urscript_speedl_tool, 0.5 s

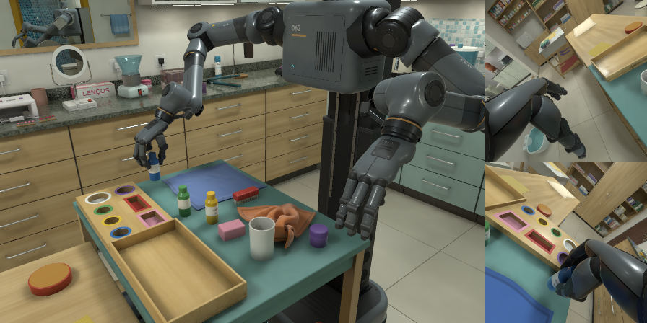R -292 448 1064, -1 100 -1, -81 -1 -59, 26, tips 17 23 124, 25 65 125, 6 65 125, -13 41 59. L 207 340 565, -1 100 0, 71 0 70, 96, tips 17 13 122, 29 -106 123, 6 -107 125, -18 -107 121. Base. Camera 544, -1 39 92, 100 2 0

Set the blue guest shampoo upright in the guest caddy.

speedl(in_tool([0.152, 0.132, -0.022, 0.00, 0.00, 0.00]), a=5) # right
rq_move(225) # right
set_thumb([0.000, 0.000, 0.000]) # right
set_index([0.000, 0.000, 0.000]) # right
set_middle([0.000, 0.000, 0.000]) # right
set_ring([0.000, 0.002, -0.003]) # right
speedl(in_tool([0.000, 0.000, 0.000, 0.00, 0.00, 0.00]), a=5) # left
rq_move(0) # left
set_thumb([0.000, 0.000, 0.000]) # left
set_index([0.000, 0.000, 0.000]) # left
set_middle([0.000, 0.000, 0.000]) # left
set_ring([0.000, 0.000, 0.000]) # left
set_base([0.000, 0.000, 0.000])
